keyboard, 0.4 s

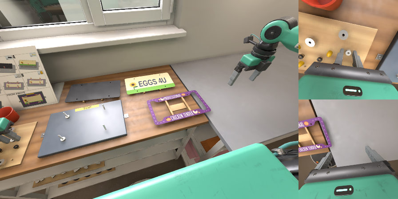R 424 352 434, 0 100 0, 96 0 28, 110. L -599 507 221, 0 100 1, 96 0 28, 29. Base. Head -16 48. Camera 527, 0 75 67, 100 0 0

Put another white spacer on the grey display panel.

L> r30 x19
